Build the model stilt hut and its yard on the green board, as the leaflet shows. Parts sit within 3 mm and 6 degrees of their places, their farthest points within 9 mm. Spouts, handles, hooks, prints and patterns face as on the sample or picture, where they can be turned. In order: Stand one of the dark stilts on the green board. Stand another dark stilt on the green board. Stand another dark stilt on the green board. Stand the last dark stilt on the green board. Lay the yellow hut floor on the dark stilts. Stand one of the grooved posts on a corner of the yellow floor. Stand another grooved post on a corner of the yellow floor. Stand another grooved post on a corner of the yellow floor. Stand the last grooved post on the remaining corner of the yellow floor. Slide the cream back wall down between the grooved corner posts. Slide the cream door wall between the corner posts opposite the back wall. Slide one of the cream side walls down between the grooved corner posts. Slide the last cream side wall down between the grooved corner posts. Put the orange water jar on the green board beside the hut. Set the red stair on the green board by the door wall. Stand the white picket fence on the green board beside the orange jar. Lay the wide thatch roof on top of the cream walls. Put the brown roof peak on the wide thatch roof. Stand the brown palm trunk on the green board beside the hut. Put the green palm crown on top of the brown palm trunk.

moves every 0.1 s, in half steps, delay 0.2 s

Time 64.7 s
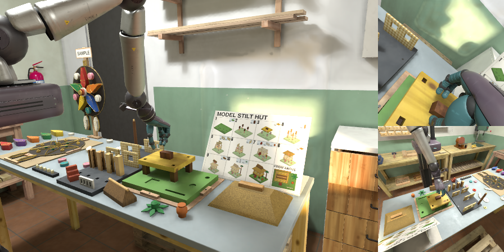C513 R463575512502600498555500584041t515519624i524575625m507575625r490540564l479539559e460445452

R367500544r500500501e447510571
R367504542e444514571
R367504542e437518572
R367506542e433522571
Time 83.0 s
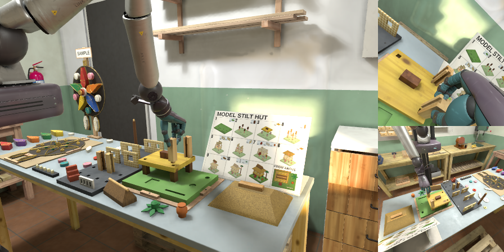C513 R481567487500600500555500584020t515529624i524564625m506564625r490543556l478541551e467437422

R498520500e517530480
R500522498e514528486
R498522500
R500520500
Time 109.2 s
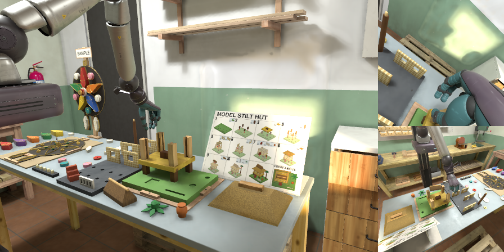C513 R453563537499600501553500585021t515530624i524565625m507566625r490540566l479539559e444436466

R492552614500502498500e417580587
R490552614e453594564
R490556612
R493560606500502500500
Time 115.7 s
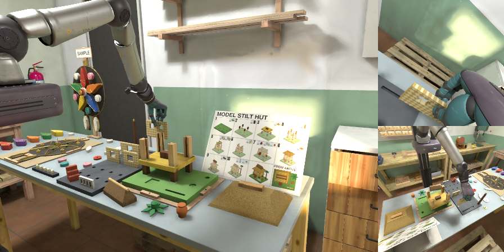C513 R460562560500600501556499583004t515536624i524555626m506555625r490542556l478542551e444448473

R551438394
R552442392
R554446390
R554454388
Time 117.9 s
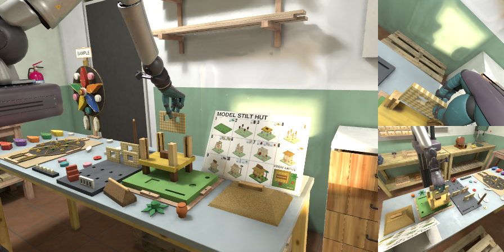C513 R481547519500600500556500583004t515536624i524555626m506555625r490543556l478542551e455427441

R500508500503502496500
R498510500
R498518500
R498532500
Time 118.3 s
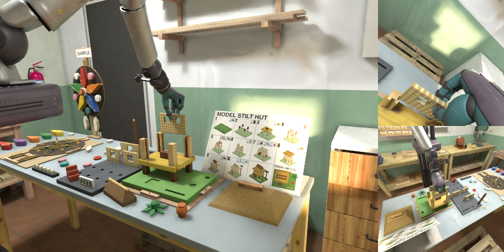C513 R481549519503600501557497582004t515536624i524555626m506555625r490543556l478542551e459431438

R500544498
R500556498
R500562498
R498564498
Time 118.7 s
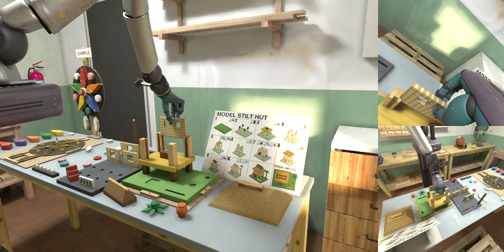C513 R481554519503600501557497582004t515536624i524555626m506555625r490543556l478542551e462435437

R498564498e533568495
R498560498
R500554498
R498542498
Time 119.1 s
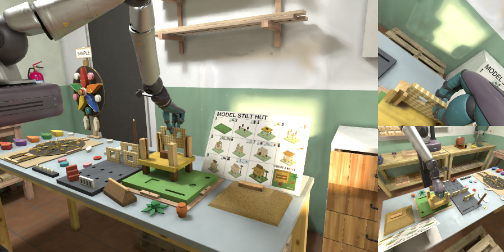C513 R481565519503600501557497582004t515536624i524555626m506555625r490543556l478542551e467445437

R498530500
R498518500
hold
hold
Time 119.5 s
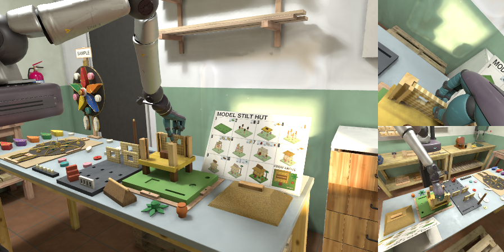C513 R481572519503600501557497582004t515536624i524555626m506555625r490543556l478542551e470454437

hold
Rt501509498i499495498
Rt500503499i500498499m500498499
R498500498t500499500i500501500m500501500
Rt500497500i500503500m500504500
Rt500495500i500505500m500505500
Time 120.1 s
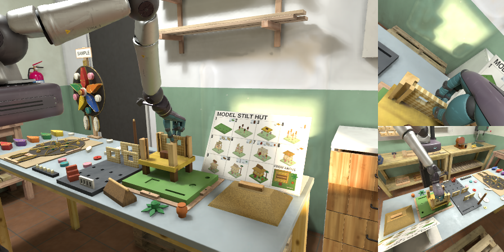C513 R481572519503600501557497582005t515535624i524555626m507555625r490543556l478542551e470454437

Rt500490500i500512500m500511500r500498504l500498504
Rt500494500i500510500m500508500l500499503
Ri500506500r500498507l501498506
Rr500500504l500500503
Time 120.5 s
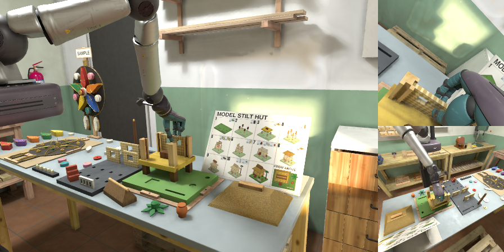C513 R481572519503600501557497582016t515530624i524561626m507562625r490543557l478541552e470454437

Rr500500504l500500503
Rl500500502
Rr500500502
Rr500500502
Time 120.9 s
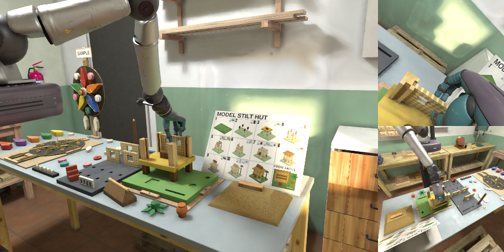C513 R481572519503600501557497582025t515527624i524567626m507567625r490541563l478540557e470454437

Rl501500501
R498498500r500499501
R498482500
R498460500l500499501
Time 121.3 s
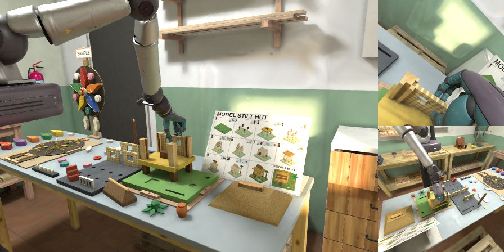C513 R481572519503600501557497582025t515527624i524567626m507567625r490541566l479540559e470454437

R496436501e476436501
R489426508e467426507
R463432531e460434529
R434452555500498502500e456452552
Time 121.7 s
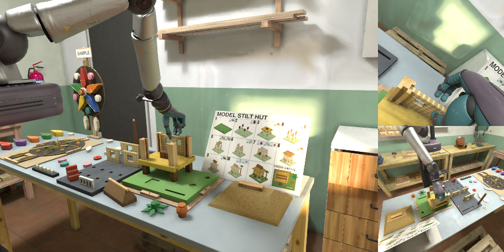C513 R481567519503600501557497582025t515527624i524567626m507567625r490540566l479539560e469449437

R410482576e461486573
R401510583498498502500e468516582
R401532585498500502500e474540587
R401544585e474552587
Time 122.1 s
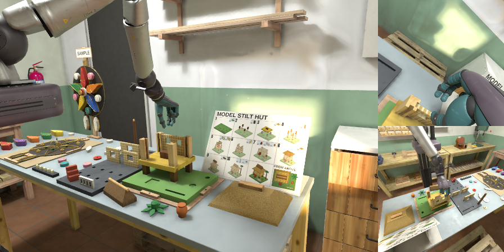C513 R472557527503600501556497583025t515527624i524567626m507567625r490540566l479539560e462440444

R403552583500500502500e470560587
R404556581e463566588
R406560580e458568585
R406562580500500502500e452572584
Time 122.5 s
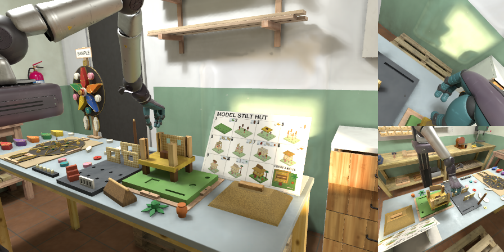C513 R454565543502600500556499583025t515527624i524567626m507567625r490540566l479539560e455450462

R408564578e446574579
R410566576e443578573
R420568565500498500500
R436570554
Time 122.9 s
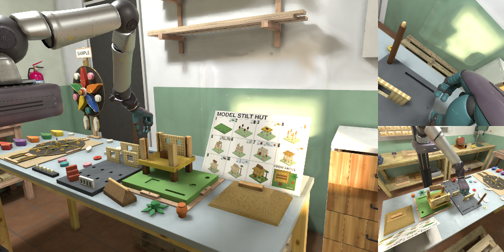C513 R438575557501600500556500583025t515527624i524567626m507567625r490540566l479539560e447462476

R461566533
R482562514
R496554501
R498548498
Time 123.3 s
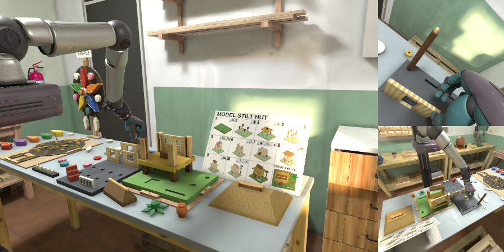C513 R428587565501600499555501583025t515527624i524567626m507567625r490540566l479539560e439474483

R500532498
hold
R500504498
R498502498500500502500
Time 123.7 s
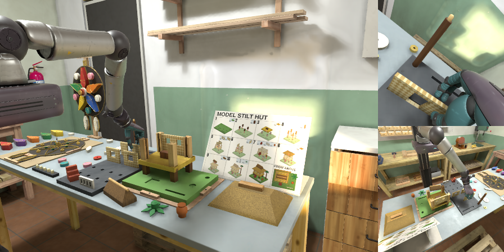C513 R427594566501600499555500583025t515527624i524567626m507567625r490540566l479539560e438479484

hold
hold
hold
Rt500505500i500494500m500495500
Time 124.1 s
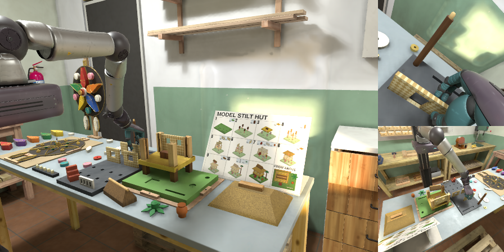C513 R427594566500600499555501583025t515527624i524567626m507567625r490540566l479539560e438479484

hold
Ri500494500m500495500
Rt500504500i500494500m500495500
Rt500504500i500494500m500495500
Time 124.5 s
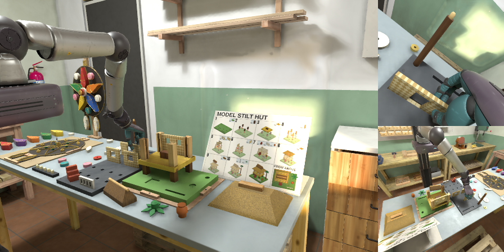C513 R427594566500600499555501583015t515531624i524561626m507562625r490540566l479539560e438479484

Rt500504500i500494500m500495500
Rt500504500i500493500m500495500
Rt500499500i499498499m500495500
Ri499499499m500495500
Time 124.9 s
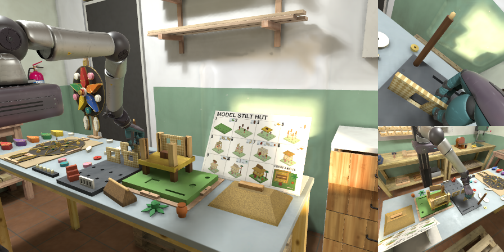C513 R427594566500600499555501583006t515534625i525555627m507556625r490540566l479539560e438479484

Rt501506498i499495498m500499499l500500499
Rt501513496i499493498m499499498r500500498l501501498
Rt502517495i498492497m499497497r500500497l501500497
R500492498i498492497r500500497l501501497
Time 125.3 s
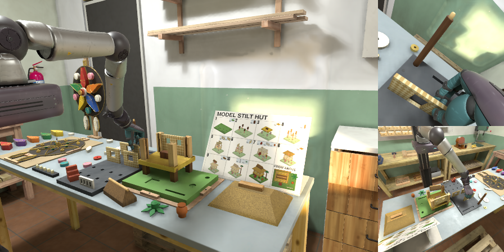C513 R427594566500600499555501583005t515533624i524553626m507554625r490540566l478539559e438479484

R500478498t501514496i498491497m500495498r500500497
R501458496r500500497l501500498
R501440496r500500497l500500498e516456488
R505418491
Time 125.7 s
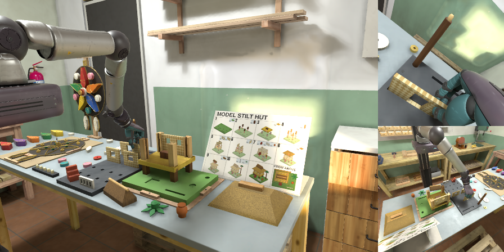C513 R427591566500600499555501583004t515535624i525553626m506554625r490540562l479540556e438477484

R511398481r500500497l500500498
R519386466
R529384452r500501498l500501498
R538392435
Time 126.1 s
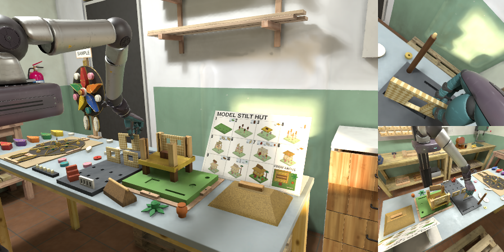C513 R429578564500600499555500583004t514535624i525553626m507554625r490540559l479540554e441468481

R547402422e539402423
R553414411t502514496r499501499l500501499e540410415
R558428403
R561438398
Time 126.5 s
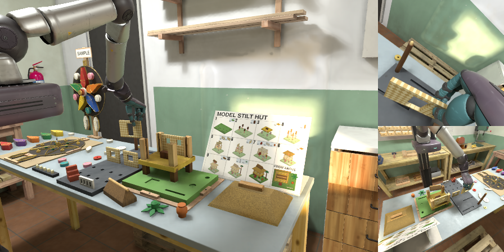C513 R436558552500600500555500583004t514535624i525553626m507554625r490541557l478541552e449447468

R564450394r500501499
R566458390e524436400
R568466388e521444398
R568470388e517450397
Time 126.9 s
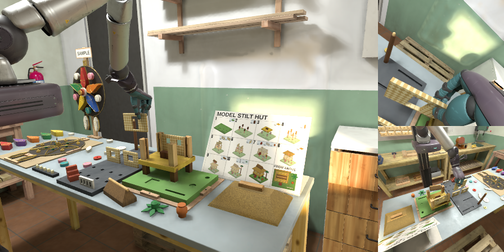C513 R446549537500600500555500583004t514535625i525553626m507555625r490542556l478541551e453436456

R566474388e510454398
R567478386
R569482385
R571490387t503513495i497491496r500501499
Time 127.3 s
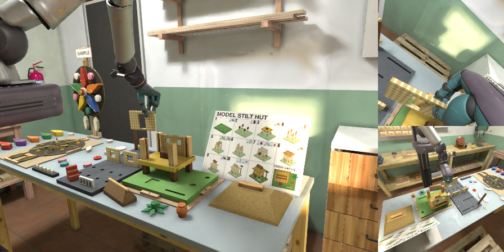C513 R457544518500600500555500583004t514535625i525553626m507555625r490542556l478541551e456427439

R568500388e508486400
R558514403
R543528427
R524532459
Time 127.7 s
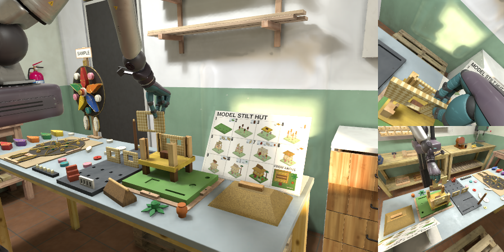C513 R469543500500600499555501583004t515535624i524552626m507554625r490543556l478541551e457422422

R509524481
hold
hold
hold
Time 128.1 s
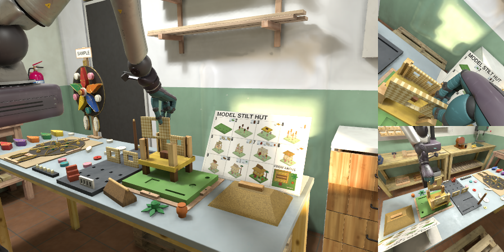C513 R474547492500600499555501583004t515535624i524552626m507554625r490543556l478541551e461426413

R500506502502506500500
R500510502504510499500
R500512502506514499500
R500512500508514499500
hold
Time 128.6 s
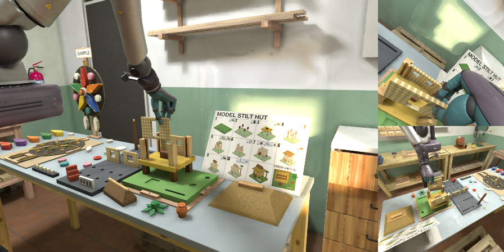C513 R474548493500600501558500581004t515535624i524552626m507554625r490543556l478541551e463429412

R498506500504506501500
R500508500
R498518500
R500532500
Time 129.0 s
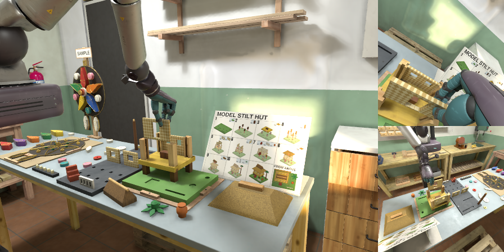C513 R474549493500600504562497578004t515535624i524552626m507554625r490543556l478541551e465432410

R498546500e529552496
R498556500e533564497
R498562498t504513496i497490496e533570495
R500566498e531570496
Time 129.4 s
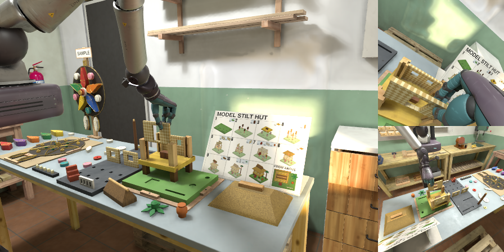C513 R474553493500600504563497578004t515535624i524552626m507554625r490543556l478541551e468437410

R500566498e526570500
R498562498e522566499
R498554500e516556502
R498542500e512544500
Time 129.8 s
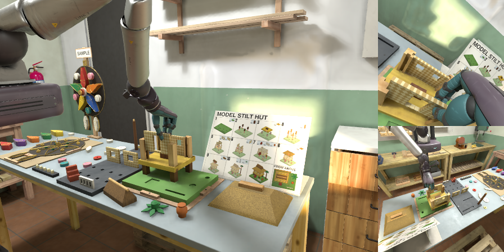C513 R474564493500600504563497578004t515535624i523552626m507554625r490543556l478541551e473449409

R500530500e508532499
R500518500
hold
R498504498
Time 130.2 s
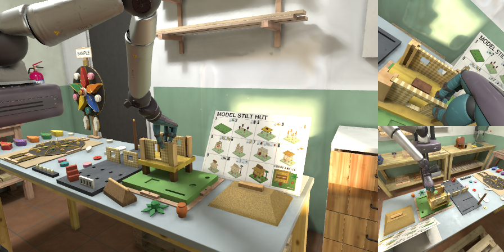C513 R474571493500600504563497578004t515535624i523552626m507554625r490543556l478541551e475457409

hold
hold
hold
Rt502507498i499495498m500498499
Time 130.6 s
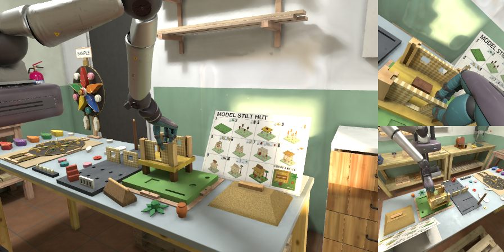C513 R474572493500600504563497578004t515535624i523552626m507554625r490543556l478541551e476458409

R498502500t499500500i500499500m500499500
Rt500498500i500502500m500502500
Rt500496500i500504500m500504500
Rt501490500i501517501m500513500r500499502l500499502
R500500500i500514500m500511500r500497503l500499504
Rt500497500i500509499r500498506l500499503
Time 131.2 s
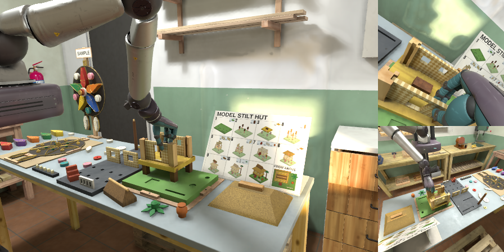C513 R474572493500600504563497578010t515531624i523555626m507557625r490543556l478541551e476458409

Ri500501499r500499504l501499505
Rl501499504
Rr500500502l501499504
Rt500501500r500500502l500500502
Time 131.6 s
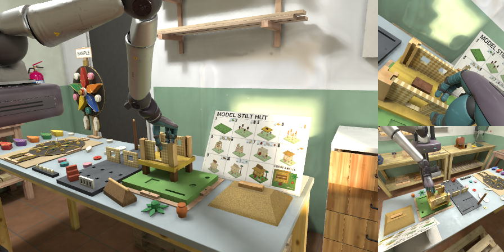C513 R474572493500600504563497578026t515526624i524567625m507567625r490540562l479540557e476458409

Rr500500502
Rr500500502l500500501
Rr500500502
R498490498r500500502
R498472498
R493448505
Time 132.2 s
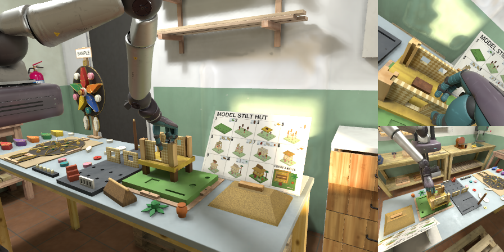C513 R474572493500600504563497578025t515527624i524567625m507567625r490540565l478539560e475457409

R482430516500498498500e478430515
R460432537e479436535
R432448563500496498500e483460562
R411470584500496498500e489488589
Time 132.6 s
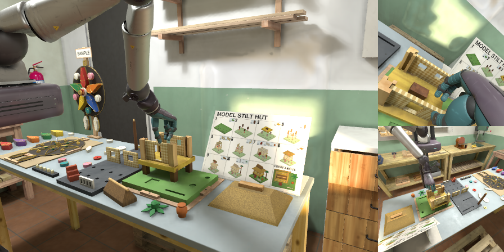C513 R471562495501600504562496578025t515527624i524567625m507567625r490540566l478539560e472447411

R399488597500494498500e493510604
R397502597e492526612
R397512599500496498500e487538617
R397526597500496498500
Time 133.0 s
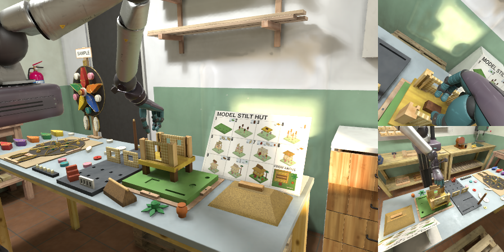C513 R456558510502600504560496580025t515527624i524567625m507567625r490540566l478539560e471447427

R400536595502494498500
R407554588502494498500e469572617
R414574579e469588607
R430594565500496498500e471602591
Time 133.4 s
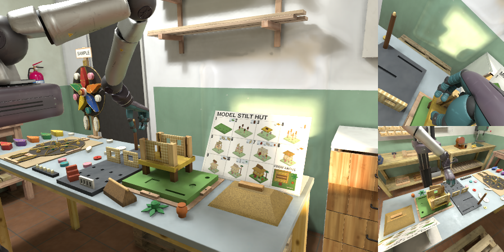C513 R441562525502600504558495581025t515527624i524567625m507567625r490540566l478539560e468453443

R447612547502496498500
R468610528503496496500
R482598512
R493576503e487564518
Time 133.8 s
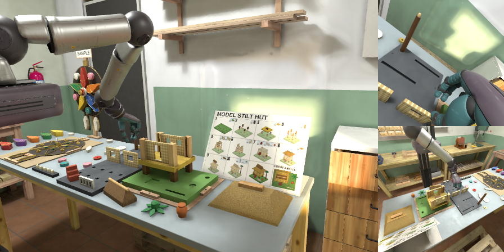C513 R430577535503600505556494583025t515527624i524567625m507567625r490540566l478539560e463468459

R498562500e495554505
R500546498
hold
hold
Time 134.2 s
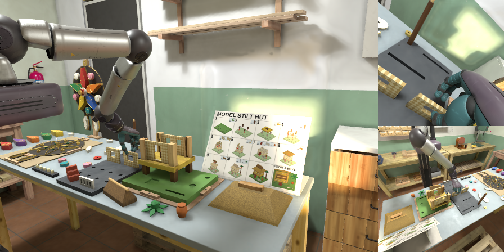C513 R428592537504600505555493583025t515527624i524567625m507567625r490540566l478539560e460483464

R500502498
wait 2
Rt500505500i500495500m500495500
hold
Ri500495500m500495500
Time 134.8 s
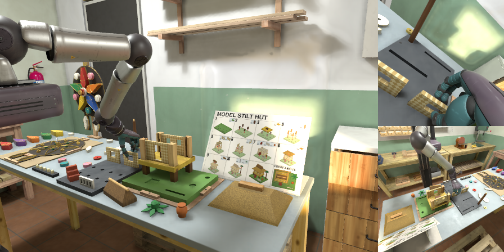C513 R429593537504600506555493583025t515527624i524567625m507567625r490540566l478539560e460484464

Rt500504500i500494500m500495500
Rt500504500i500495500m500495500
Rt500504500i500494500m500495500
Rt500504500i500494500m500495500
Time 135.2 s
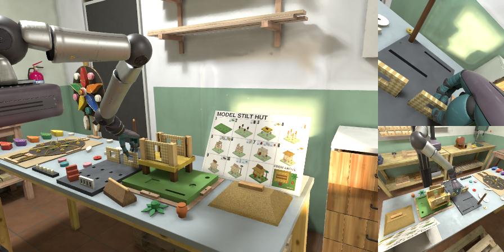C513 R429593537504600506555493583010t515534624i524558626m507559625r490540566l478539560e460484464

Rt500504500i500494500m500495500
Rt500499500i499499500m500497500
Rt500506498i499497498m499498498l501500499
Rt501511497i498495498m499497498r500500498l501500497
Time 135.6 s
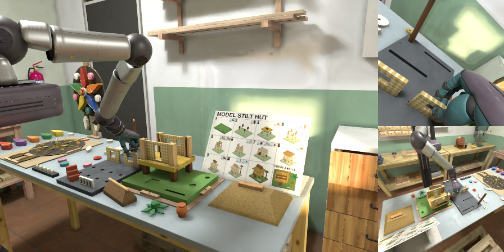C513 R429593537504600506555493583005t515534625i525555626m507555626r490540566l478539560e460484464

Rt501514495i499494497m499496497r500500497
R500492498r500500497l501500497
R500476498i498493498m500495498r500500497l501500497
R500456498500504500500t501512496i498493498r500500497
